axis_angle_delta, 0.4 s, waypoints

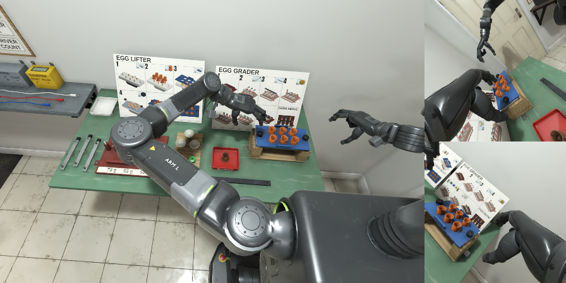R 433 -176 229, 27 23 -94, 88 33 33, 80, tips 15 0 125, 24 94 126, 6 94 125, -10 41 65, -21 39 59. L 437 170 232, 7 -33 -94, 11 94 -32, 80, tips 15 0 125, 24 -94 126, 6 -94 125, -10 -40 66, -22 -39 60. Base. Camera -103 303 842, 58 0 -81, 6 -100 4

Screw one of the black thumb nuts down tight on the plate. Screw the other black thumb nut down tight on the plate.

right position: -0.5 -1.4 1.3; rotation: -0.03 -0.25 0.97 18.6; gripper: 8.0; thumb: 0.0 0.0 0.0; index: 0.0 0.0 0.0; middle: 0.0 0.0 0.0; ring: 0.0 0.0 0.0; little: 0.0 0.0 -0.1
left position: -0.8 1.4 1.3; rotation: -0.20 0.11 0.97 17.7; gripper: 8.0; thumb: 0.0 0.0 0.0; index: 0.0 0.0 0.0; middle: 0.0 0.0 0.0; ring: 0.0 0.0 0.0; little: 0.0 0.0 0.0
